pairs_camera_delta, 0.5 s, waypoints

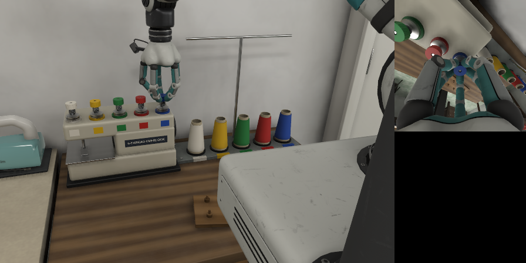R -99 -102 889, -2 90 43, 100 2 2, 21, tips 0 -18 146, 17 -5 147, 11 15 147, -11 15 146, -18 -6 147. Base. Camera 524, 2 -90 -44

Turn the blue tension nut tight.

position x=+0 y=+0 z=+0 rotation rx=-1.1 ry=+41.7 rz=+20.2 grip=-14 thumb thumb_x=+0 thumb_y=+1 thumb_z=+0 index index_x=-1 index_y=+0 index_z=+0 middle middle_x=-1 middle_y=-1 middle_z=+0 ring ring_x=+0 ring_y=-1 ring_z=+0 little little_x=+1 little_y=+0 little_z=+0 | base forward=+0 left=+0 turn_left=+0.0
